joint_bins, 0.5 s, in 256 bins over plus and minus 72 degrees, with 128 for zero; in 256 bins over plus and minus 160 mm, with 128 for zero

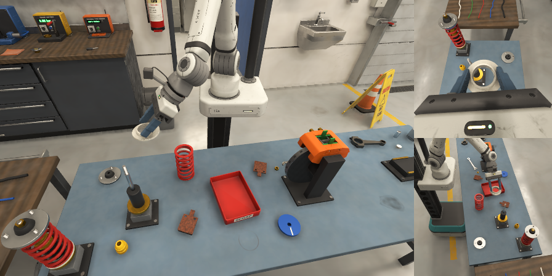R joints 18 17 117 -68 40 -71, 526 -286 1136, 19 -68 -71, -96 -27 0, 56. Torso joints 583. Base. Camera 1017 -106 1528, -74 1 -67, 1 100 1

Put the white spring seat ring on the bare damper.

141 147 113 109 103 120 102 128 128 128 128
